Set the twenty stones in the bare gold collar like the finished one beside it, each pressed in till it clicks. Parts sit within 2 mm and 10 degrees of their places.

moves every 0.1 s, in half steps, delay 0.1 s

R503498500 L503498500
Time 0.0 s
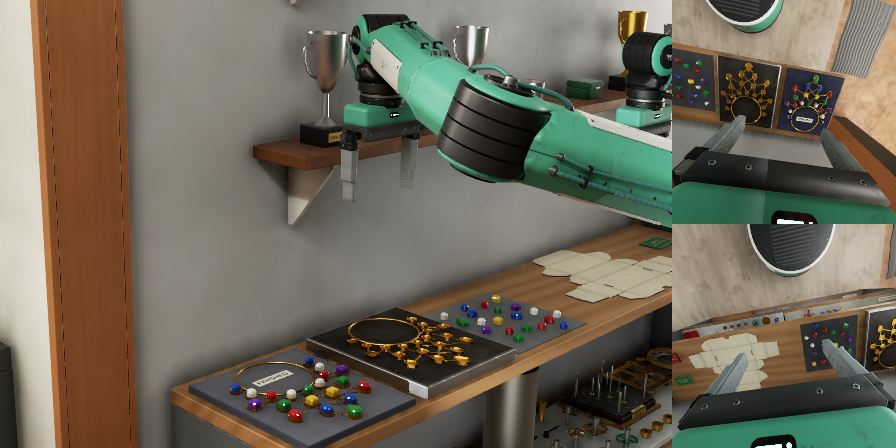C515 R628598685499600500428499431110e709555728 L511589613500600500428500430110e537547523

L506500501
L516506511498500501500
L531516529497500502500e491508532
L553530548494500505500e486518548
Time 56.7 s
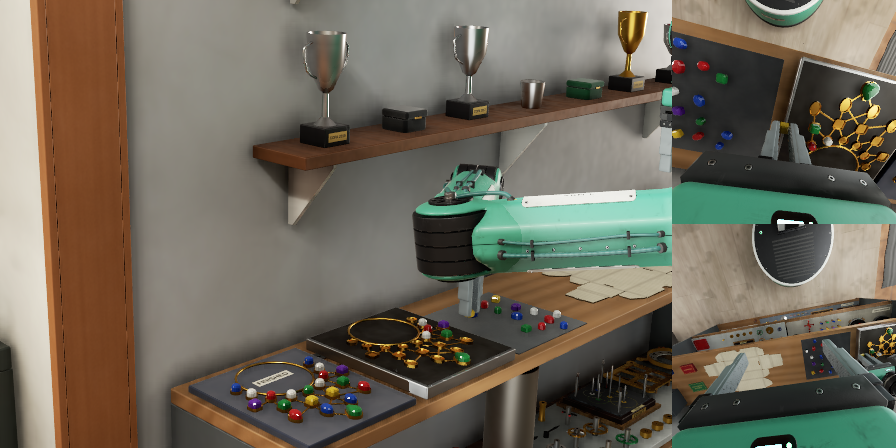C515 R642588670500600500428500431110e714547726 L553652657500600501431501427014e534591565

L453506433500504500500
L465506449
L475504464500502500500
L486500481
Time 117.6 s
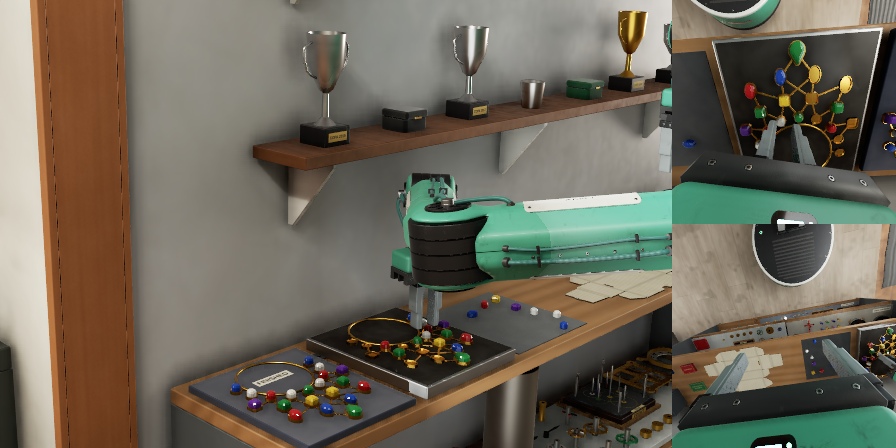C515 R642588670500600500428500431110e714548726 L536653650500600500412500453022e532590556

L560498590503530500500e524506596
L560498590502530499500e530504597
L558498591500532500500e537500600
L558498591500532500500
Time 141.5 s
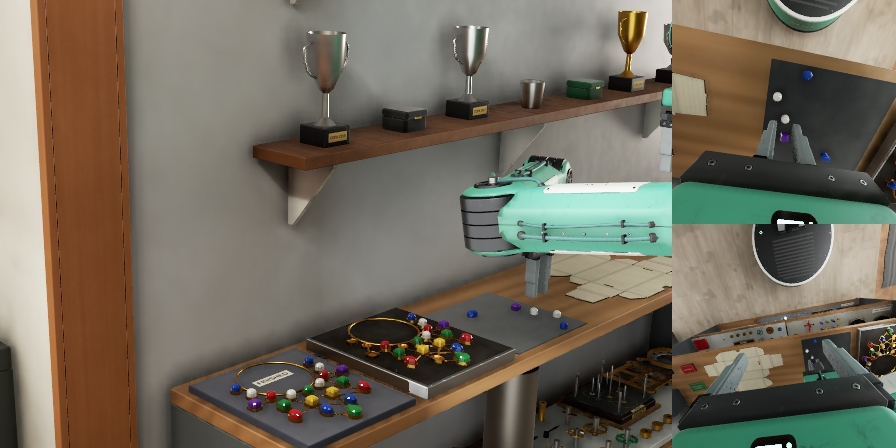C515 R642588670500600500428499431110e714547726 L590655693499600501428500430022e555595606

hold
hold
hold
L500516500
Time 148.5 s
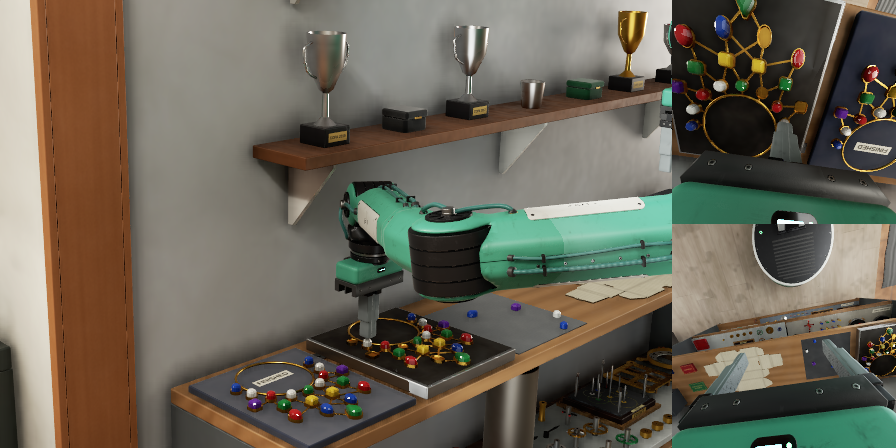C515 R642588670500600500428500431110e714548726 L511655638500600500428500430000e532590547

hold
L502504499
L502508499e500498507
L502512499
L502512499
L503516498
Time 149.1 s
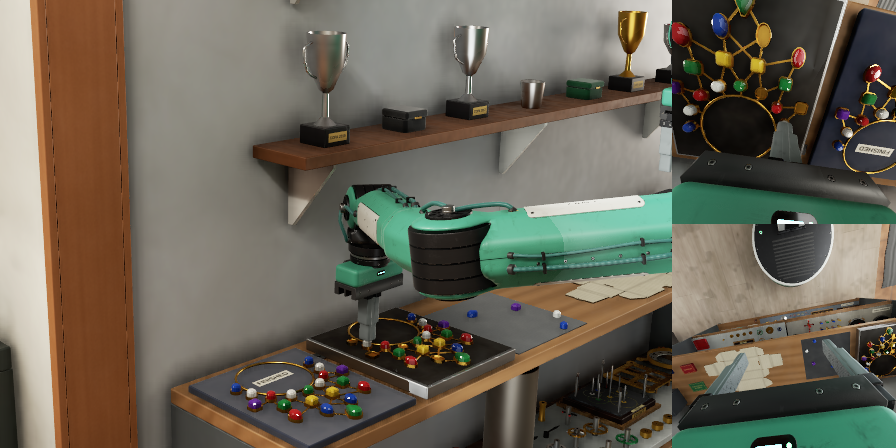C515 R642588670500600500428500431110e714547726 L511656638500600501428500430000e532590547

L503520498
hold
hold
L503508498
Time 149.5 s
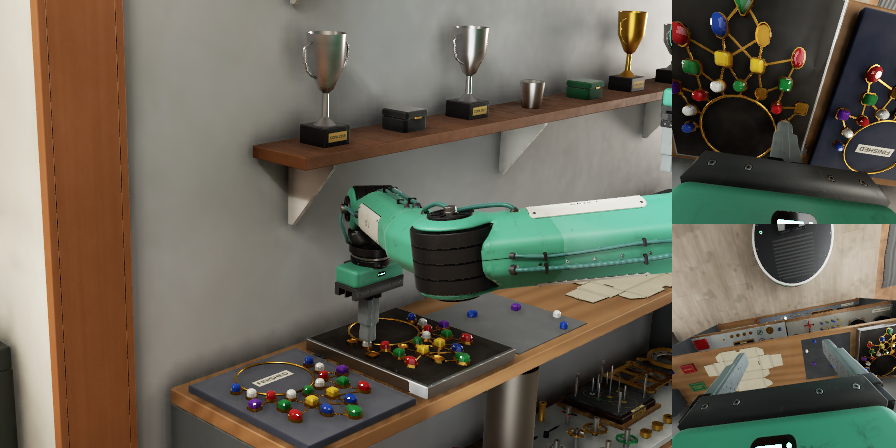C515 R642588670499600500428500431110e714547726 L511656638499600501428500430000e532590547

L503498498
L503490498
L506482501500498500522
L518480514500484500500
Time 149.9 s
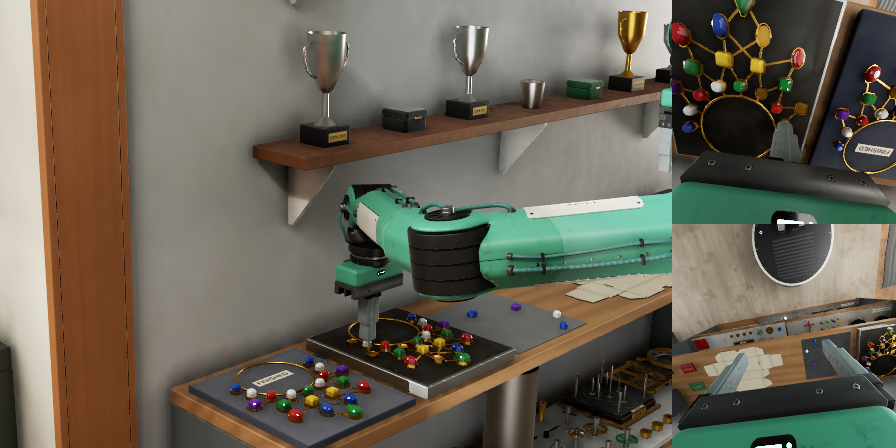C515 R642588670500600500428500431110e714548726 L511655638500600500428500430000e532590547

L533486531500470500500
L546494545500466500500
L555498554500464500500e505504551
L559498556500464500500e506500555
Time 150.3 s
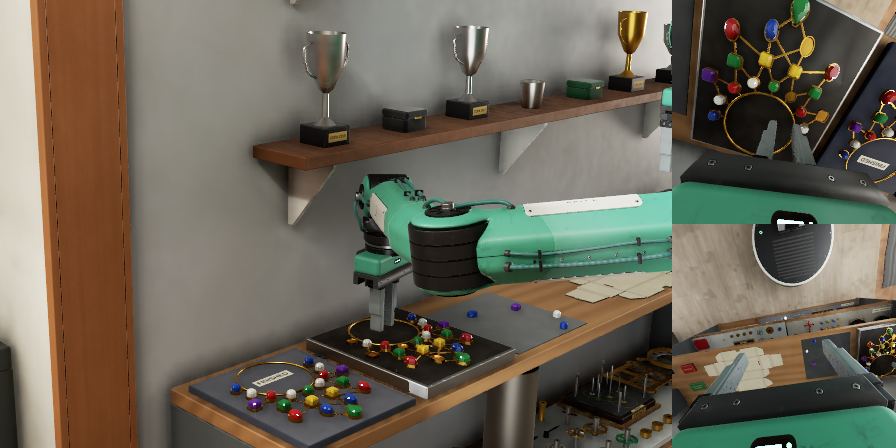C515 R642588670500600500428500431110e714547726 L518653646500600500445500416022e532590552

L559496556500464500500
L559498556500464500500
L557498557501464502500
L557498557501464502500
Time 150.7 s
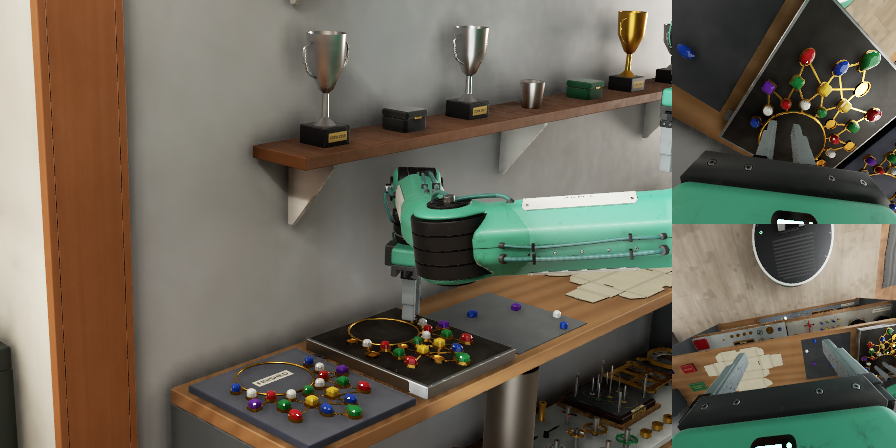C515 R642588670500600500428500431110e714547726 L531653659500600500470500404022e534591564

L556498555500464500500
L558498554500464500500e521506562
L558498554500464500500e523502560
L557498557502464499500e525504561
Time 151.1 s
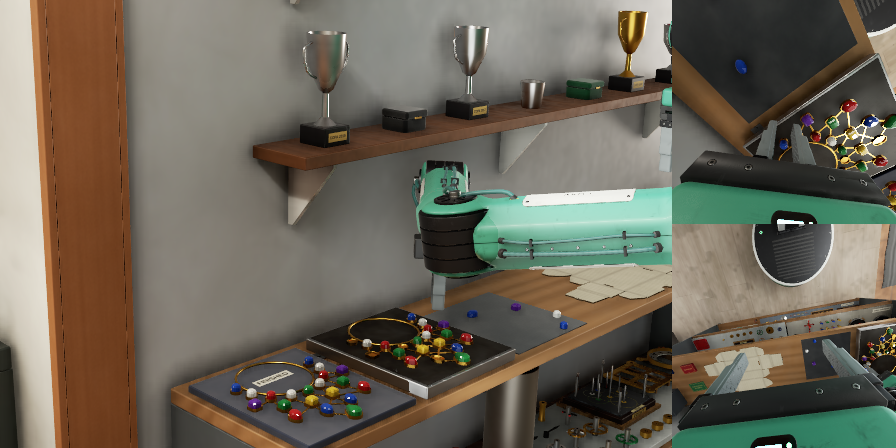C515 R642588670500600500428500431110e714547726 L544653671499600500498500400022e538592576

L556500555500464500500
L554504552501464502500
L549510546501466502500
L538510534500468500500
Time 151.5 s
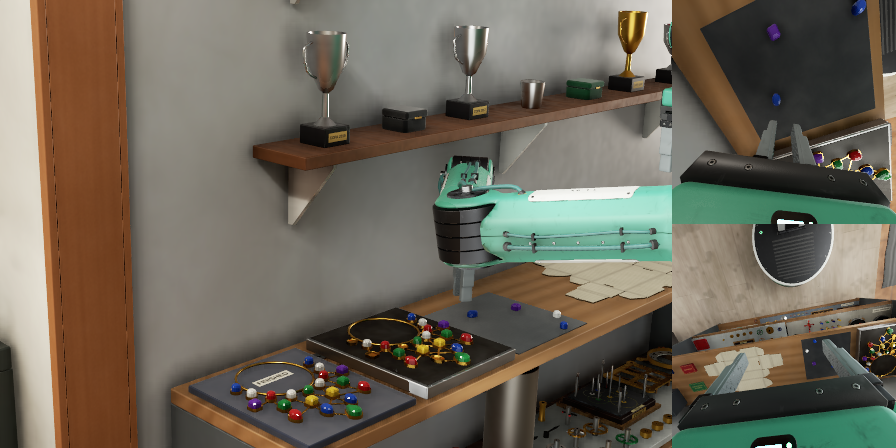C515 R642588670500600500428500431110e714547726 L556654684499600500526500403022e544594590

L526504525500472500500
L514500512503482500500
L508500504
L502498499500498500500
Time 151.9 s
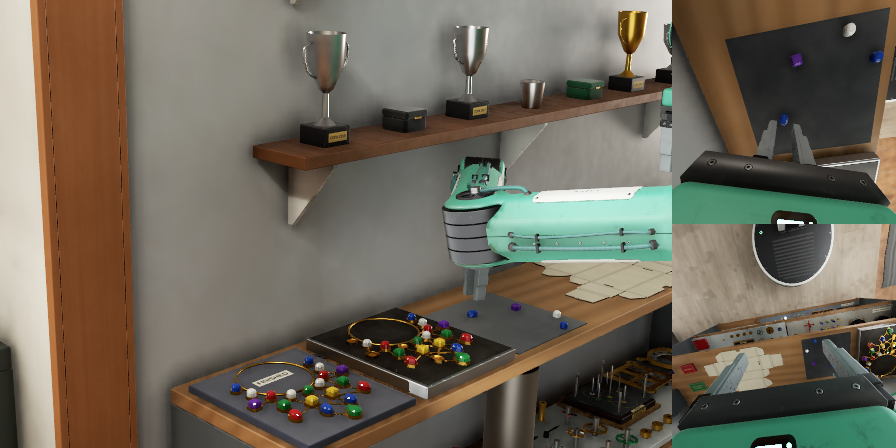C515 R642588670500600500428500431110e714547726 L561655689499600500542500409022e548596596

hold
hold
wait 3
L499498496
hold
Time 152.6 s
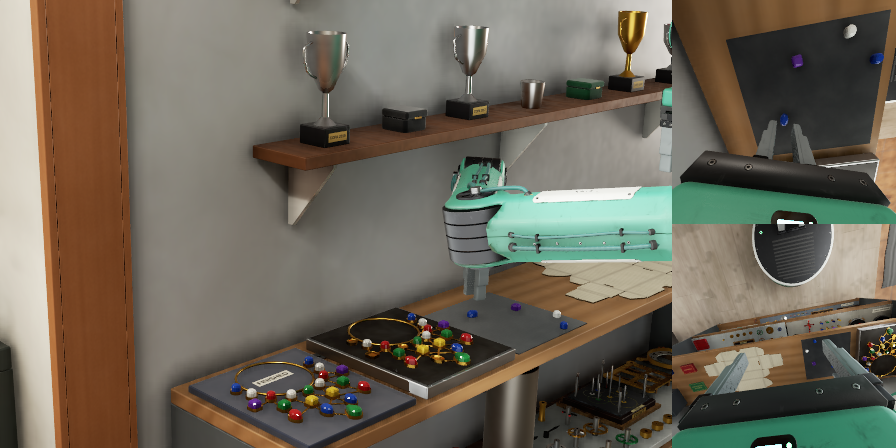C515 R642588670500600500428500431110e714547726 L561655689499600500542500409022e548596596

L499498496
hold
hold
L502516499
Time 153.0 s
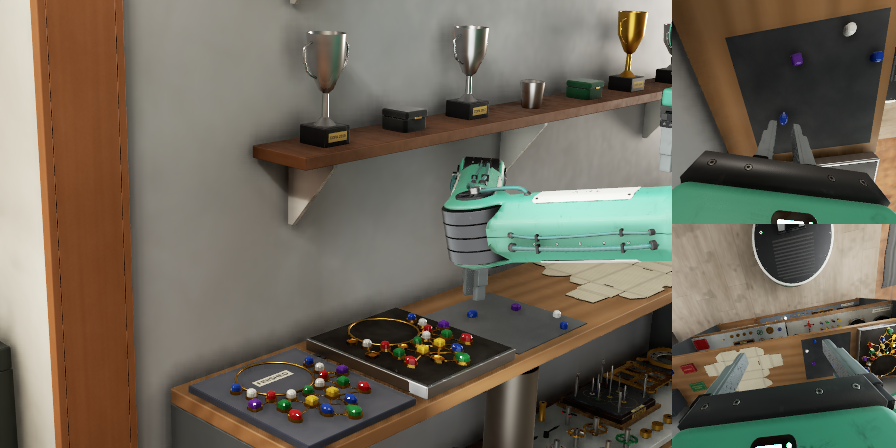C515 R642588670500600500428500431110e714547726 L561655688499600500542500409022e548596596

L502534499500498500500e506512505
L502534499
L499522498
L500514497
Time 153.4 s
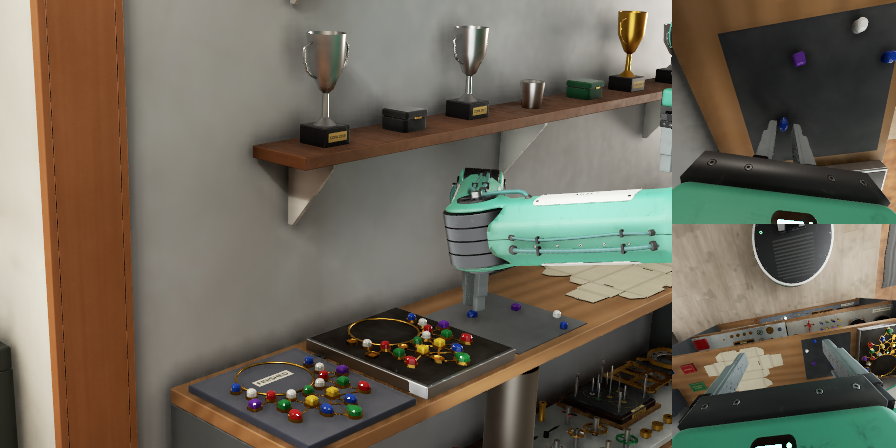C515 R642588670500600500428500431110e714547726 L561661689499600499543500410022e548598596

L500506497
hold
hold
L502498499500500500478
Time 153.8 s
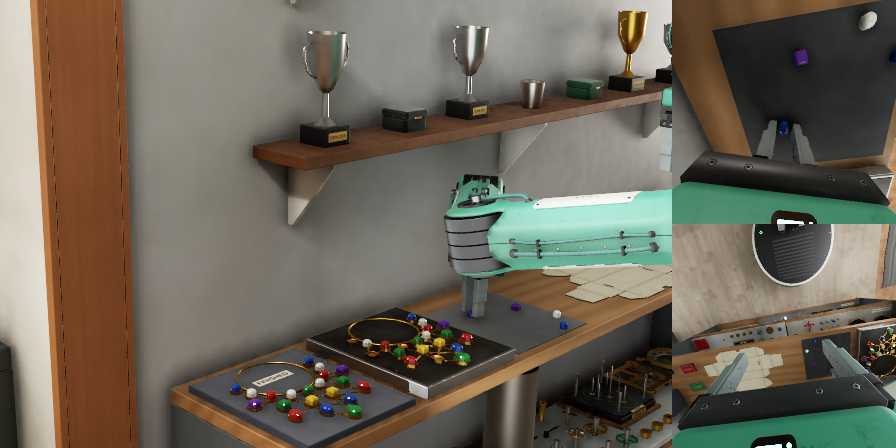C515 R642588670500600500428500431110e714547726 L561663688499600500543500410022e549599596

hold
hold
hold
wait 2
L499488496
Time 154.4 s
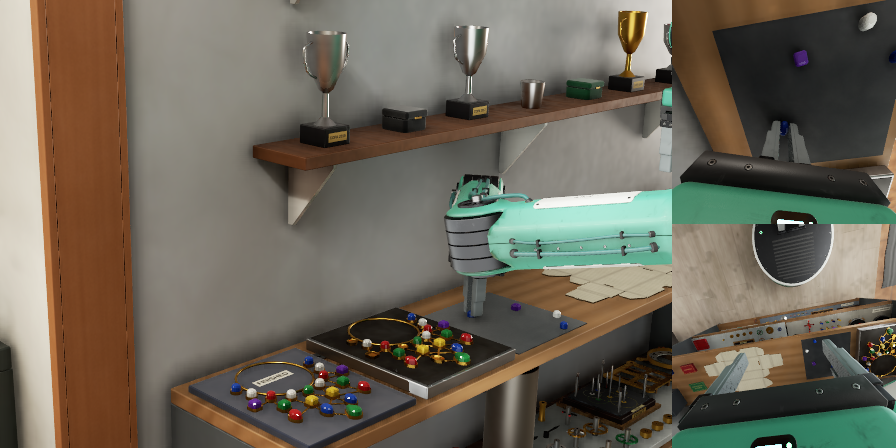C515 R642588670500600500428500431110e714547726 L561663689499600499543500410012e549599596

L497474492500502500500
L495462484502516499500
L493456473502530499500
L485460454500534500500
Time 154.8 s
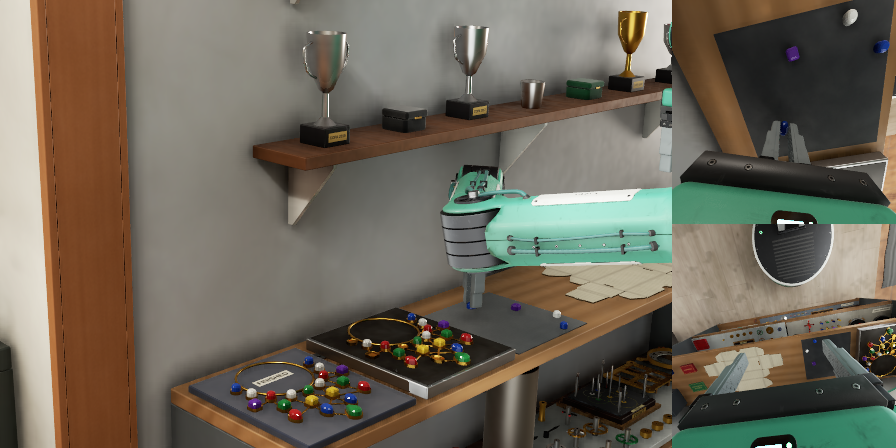C515 R642588670500600500428499431110e714547726 L560657686500600500535500406012e547597594

L479468438500536500500
L475482429500536500500e467484435
L474492425498536501500
L476498424497536500500
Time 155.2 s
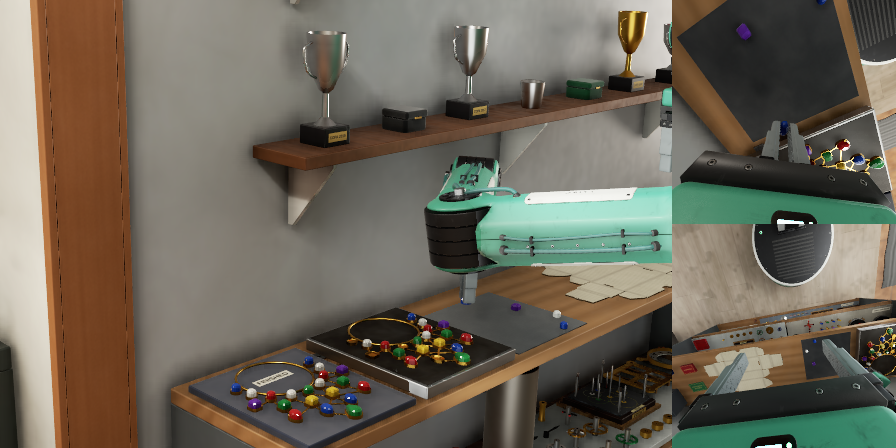C515 R642588670500600500428499431110e714547726 L555652673499600501509501400012e540593582

L477500425499536498500
L475498426500536500500
L475498426500536500500
L476498428500534500500
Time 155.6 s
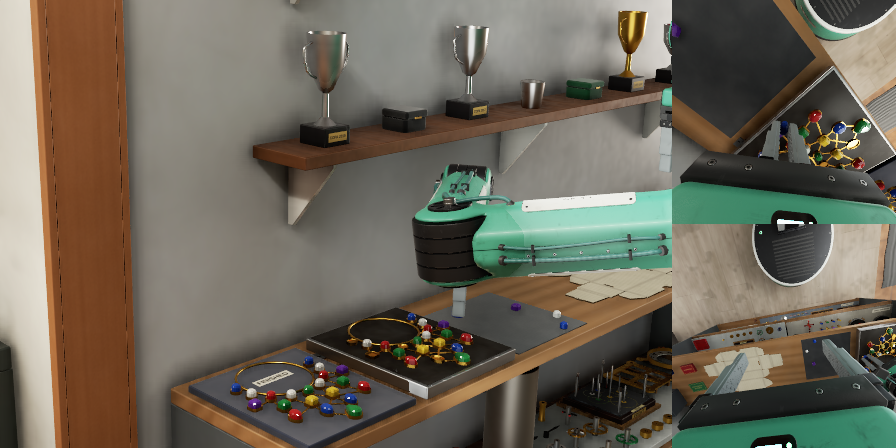C515 R642588670500600500428500431110e714547726 L549652656499600501480500402012e534592566

L475498426500534500500e489488431
L475498426500536500500
L476498428499536498500
L477504430497536500500
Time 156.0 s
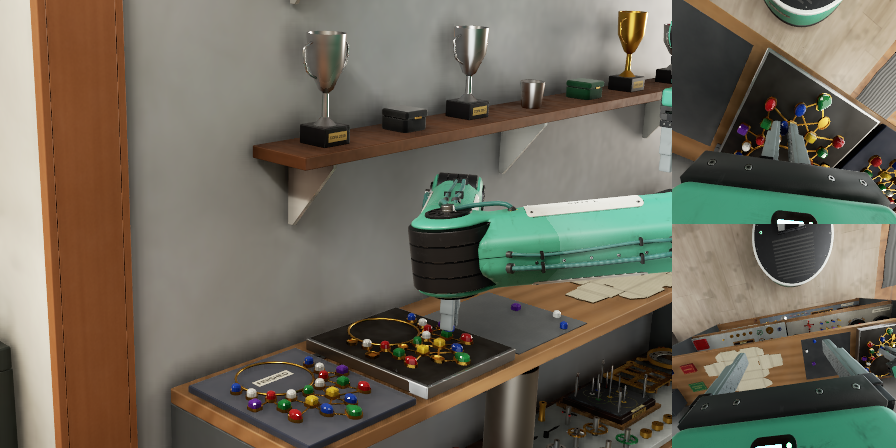C515 R642588670500600500428500431110e714547726 L543652640500600501454501411012e532590549

L479506436498536501500
L483506450500532500500
L489504466500528500500
L496500481498518501500
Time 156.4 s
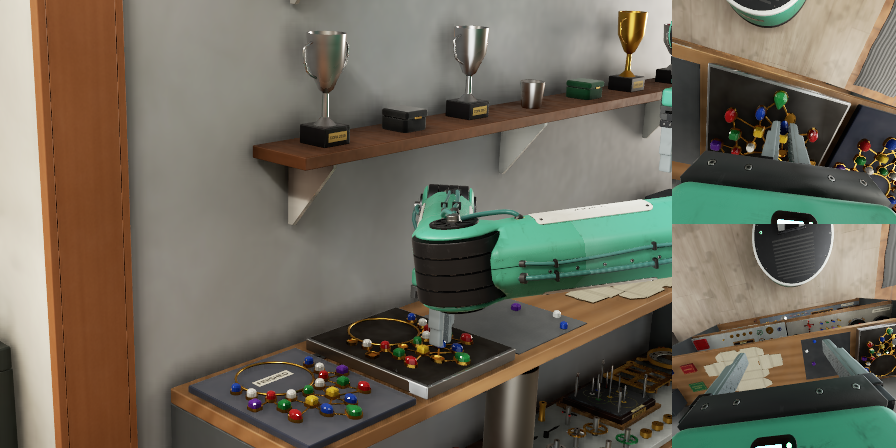C515 R642588670500600500428500431110e714547726 L539653628500600501433501426012e532589535

L498498491
L500498497500502500500
hold
hold
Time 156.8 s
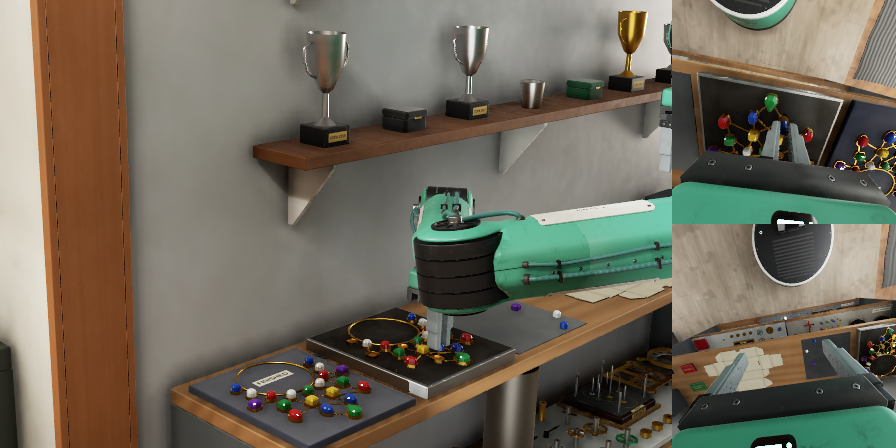C515 R642588670500600500428500431110e714547726 L538653626500600500428500430012e532589533

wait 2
L504498502
hold
L503498500
hold
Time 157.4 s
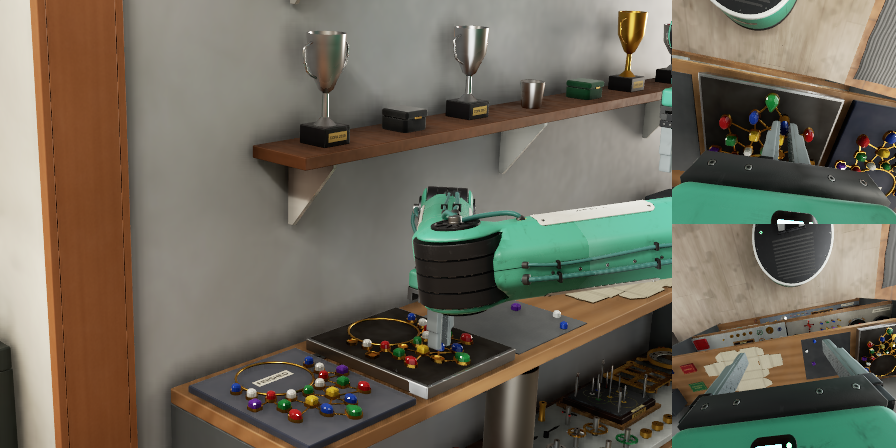C515 R642588670500600500428500431110e714547726 L538653626500600500429500430012e532589533

hold
L502508499
L502516499
L502516499
L503512500
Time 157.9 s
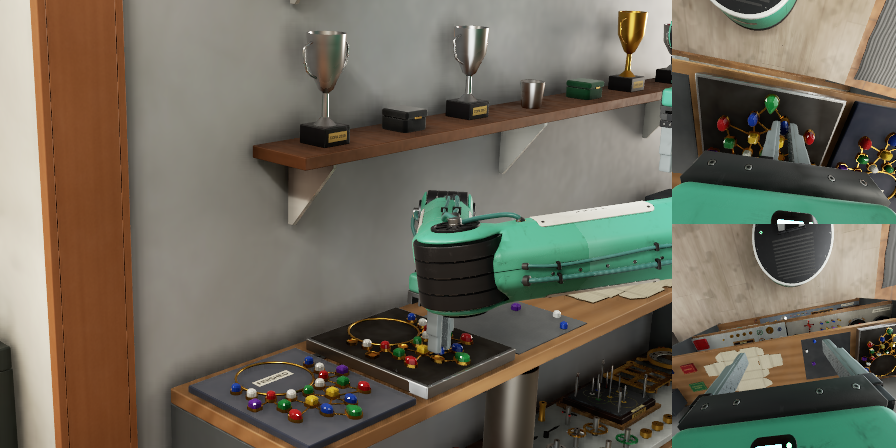C515 R642588670500600500428500431110e714547726 L538655626500600500429500430012e532590533

L503508500
L503502500500500500510
L502500499500500500506
L502500499
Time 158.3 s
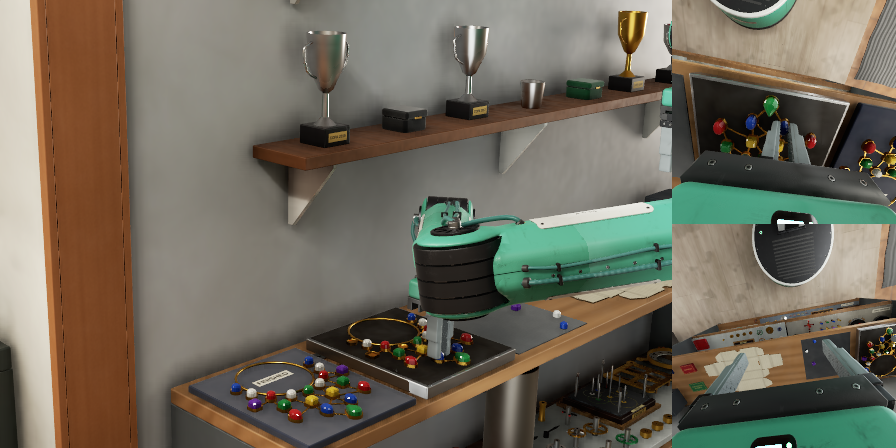C515 R642588670500600500428500431110e714547726 L538657626500600500429500430020e532591534

hold
hold
hold
L502494499
L502486499e498490504
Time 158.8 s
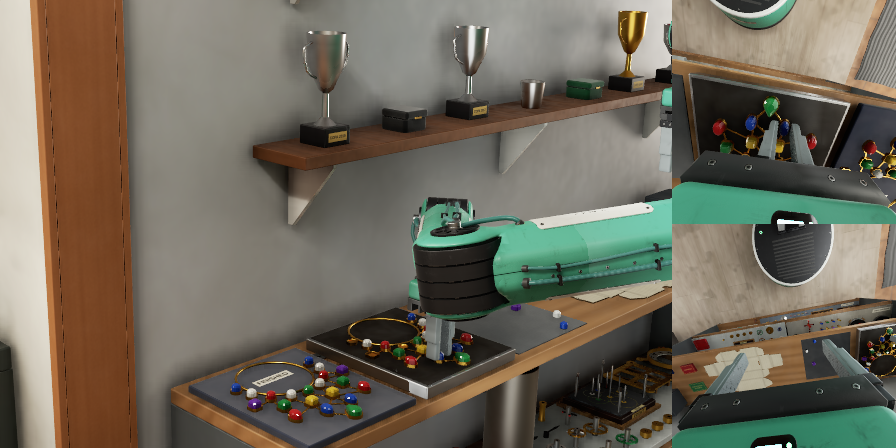C515 R642588670500600500428500431110e714547726 L538658626500600500429500430018e532591533

L503480500
L501484502
L502492499
hold
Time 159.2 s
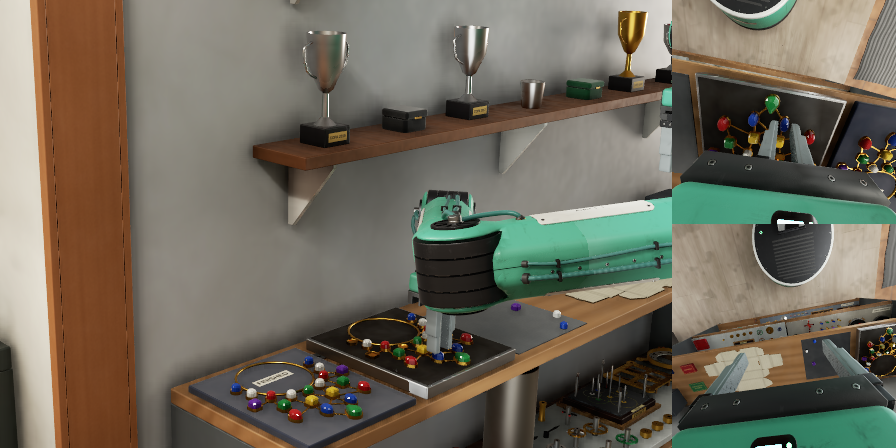C515 R642588670500600500428500431110e714548726 L538655626500600500429500430018e532589534

hold
L502498499500500500482
hold
hold
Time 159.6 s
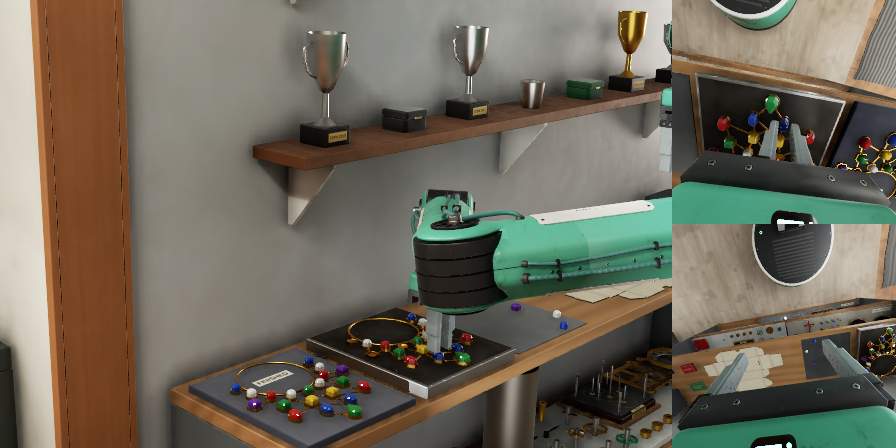C515 R642588670500600500428500431110e714548726 L538655626500600500429500430006e532589533

hold
hold
L501504502
L501508502
L502512499
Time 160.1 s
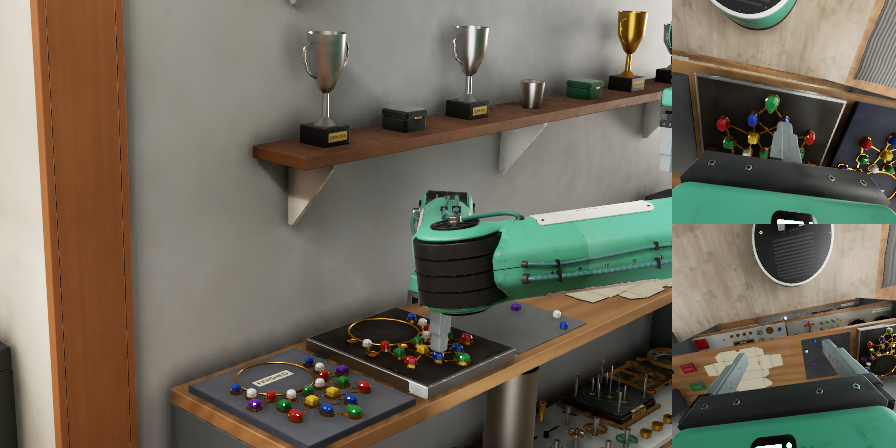C515 R642588670500600500428500431110e714548726 L538655627500600500429500430000e532589534

L503512498
L503516498
L502520499
hold
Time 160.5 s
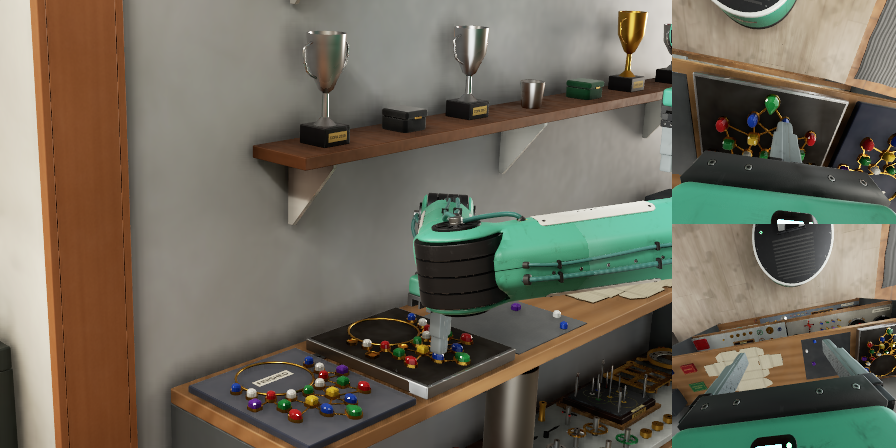C515 R642588670499600500428500431110e714548726 L538656627499600501429500430000e532590534

hold
hold
L503508498
L503498498
L503490498
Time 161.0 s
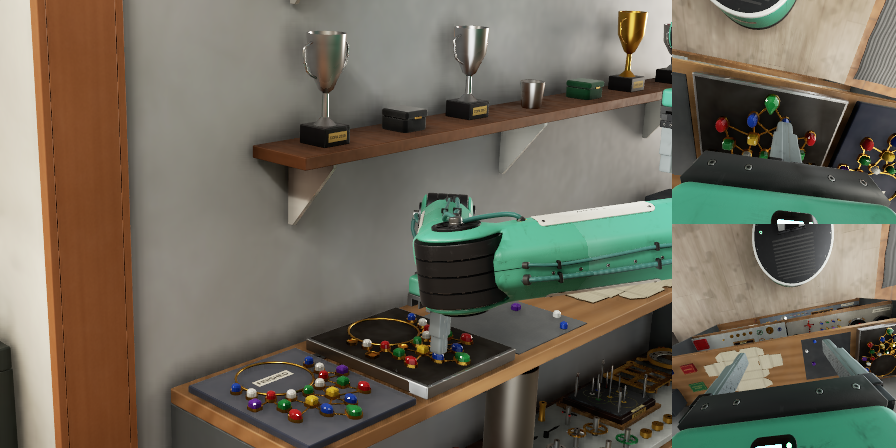C515 R642588670500600500428500431110e714548726 L538656627500600500429500430000e532590534

L506484501502500499522
L525482516
L545486534
L564492549e498502564
